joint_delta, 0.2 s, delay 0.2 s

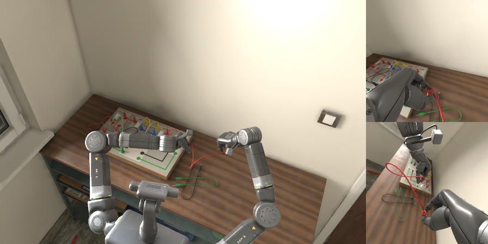R joints 130 31 -79 68 119 -88 -24, 543 -115 1147, 3 -3 -100, 33 94 -1, 1, tips 13 35 125, 17 58 126, 6 44 65, -10 42 58, -22 41 52. L joints 138 32 -96 105 83 -82 123, 542 61 1082, 26 -46 -85, -80 -60 8, 2, tips 15 -33 124, 17 -56 125, 6 -45 63, -10 -43 56, -22 -42 51. Torso joints 167. Base. Camera -386 -350 2364, 61 29 -74, 45 -89 2

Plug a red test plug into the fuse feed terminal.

R487498492488507504565499t502509498i501492497m500500500r500500500l500500500 L504501495481494485507498t501487496i501513495m500500501r500500500l500500501 B500500500
